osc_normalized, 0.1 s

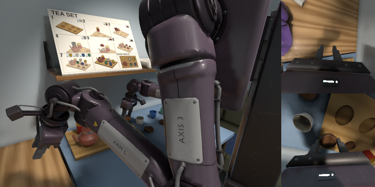R 516 -172 69, 21 2 -98, -11 99 0, 57. L 414 346 190, 45 24 -86, 87 -34 36, 30. Base. Camera -45 486 502, 55 -78 -31, -81 -59 5

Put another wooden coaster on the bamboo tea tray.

[0.043, 0.027, -0.029, -0.001, 0.017, 0.019, 0.09, 0.000, 0.000, 0.000, 0.000, 0.000, 0.000, 0.46, 0.000, 0.000, 0.000]
